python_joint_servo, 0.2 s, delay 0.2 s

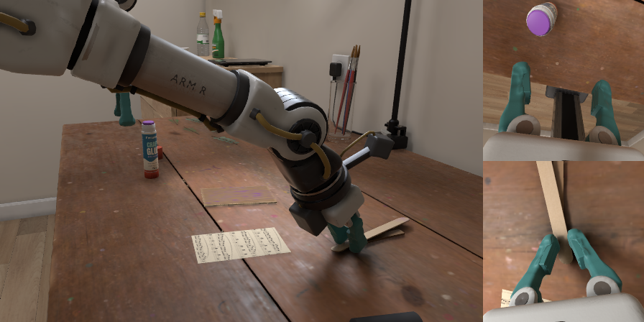R joints -2 79 2 37 7 31 -15, 737 -126 18, 55 12 -83, 21 -98 0, 11. L joints 3 30 0 95 0 55 -3, 503 205 133, 0 0 -100, 0 -100 0, 72. Torso joints 571. Camera 433 -519 270, 35 89 -30, 93 -37 1
right.servo_j([-0.039, 1.371, 0.039, 0.637, 0.115, 0.545, -0.256])
right.gripper.move(0.011)
left.servo_j([0.059, 0.520, -0.001, 1.661, 0.000, 0.958, -0.060])
left.gripper.move(0.072)
torso.move(0.571)

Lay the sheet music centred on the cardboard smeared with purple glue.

right.servo_j([-0.039, 1.364, 0.039, 0.637, 0.115, 0.551, -0.255])
right.gripper.move(0.027)
left.servo_j([0.059, 0.519, -0.001, 1.662, 0.001, 0.958, -0.060])
